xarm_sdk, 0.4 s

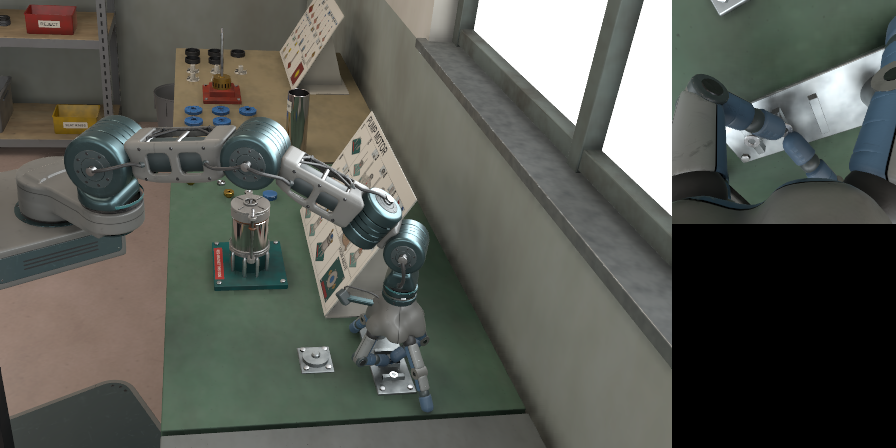R 443 -556 1, 0 0 -100, 99 -11 0, 5, tips 0 -12 127, 117 0 144, 0 12 127, -116 0 144. Base. Camera -338 -1310 919, 55 66 -50, 80 -60 8
arm.set_servo_cartesian([443.3, -556.4, 1.5, 179.9, -0.1, 83.6])
arm.set_gripper_position(25)
arm.move_thumb(0.0, -11.7, 127.4)
arm.move_index(116.9, 0.0, 144.0)
arm.move_middle(0.0, 12.1, 127.3)
arm.move_ring(-116.3, 0.0, 144.3)
base.move(0.0, 0.0, 0.0)

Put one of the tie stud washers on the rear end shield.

arm.set_servo_cartesian([444.0, -556.3, 13.6, 180.0, -0.1, 83.3])
arm.set_gripper_position(0)
arm.move_thumb(0.0, -10.2, 126.4)
arm.move_index(107.9, 0.0, 150.6)
arm.move_middle(0.0, 9.7, 125.4)
arm.move_ring(-106.7, 0.0, 151.2)
